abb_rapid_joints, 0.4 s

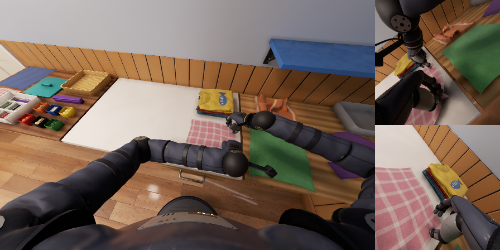R joints 46 62 -66 116 38 -56 45, 509 -237 832, 3 -2 -100, 96 27 3, 34, tips 15 22 124, 24 71 125, 6 71 125, -10 40 66, -22 39 60. L joints 50 -7 -89 105 13 -95 81, 342 -199 843, 1 -8 -100, -94 35 -4, 0, tips 17 -44 122, 24 -56 125, 6 -51 123, -11 -43 56, -22 -42 51. Torso joints 674. Base. Head 0 53. Camera 124 -1 1377, 60 0 -80, 0 -100 0
T_ROB_R: MoveAbsJ [46.4,61.7,-66.4,116.5,38.0,-55.6,45.3], vmax, fine, tool0;
T_ROB_R: g_MoveTo 33.8;
T_ROB_R: Set_thumb [14.8,22.3,124.2];
T_ROB_R: Set_index [23.5,71.0,125.4];
T_ROB_R: Set_middle [6.4,71.2,125.2];
T_ROB_R: Set_ring [-9.9,40.2,66.0];
T_ROB_R: Set_little [-21.5,38.9,59.9];
T_ROB_L: MoveAbsJ [50.3,-7.3,-89.4,104.6,13.3,-95.4,80.8], vmax, fine, tool0;
T_ROB_L: g_MoveTo 0.0;
T_ROB_L: Set_thumb [17.0,-44.4,121.9];
T_ROB_L: Set_index [23.6,-56.5,125.1];
T_ROB_L: Set_middle [5.8,-51.3,123.1];
T_ROB_L: Set_ring [-10.5,-43.1,55.8];
T_ROB_L: Set_little [-22.0,-41.9,50.7];
Set_torso [674.3];
Set_base [0.0,0.0,0.0];
Set_head [-0.1,53.3];

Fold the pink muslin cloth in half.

T_ROB_R: MoveAbsJ [48.9,63.7,-68.9,111.3,52.8,-44.3,23.5], vmax, fine, tool0;
T_ROB_R: g_MoveTo 34.3;
T_ROB_R: Set_thumb [14.7,21.8,124.5];
T_ROB_R: Set_index [23.5,71.1,125.4];
T_ROB_R: Set_middle [6.4,71.2,125.6];
T_ROB_R: Set_ring [-10.0,39.8,65.7];
T_ROB_R: Set_little [-21.3,38.9,60.0];
T_ROB_L: g_MoveTo 0.4;
T_ROB_L: Set_thumb [17.5,-58.4,115.5];
T_ROB_L: Set_index [21.8,-46.7,121.6];
T_ROB_L: Set_middle [5.4,-45.4,120.0];
T_ROB_L: Set_ring [-10.8,-43.5,55.6];
T_ROB_L: Set_little [-21.5,-41.8,50.7];
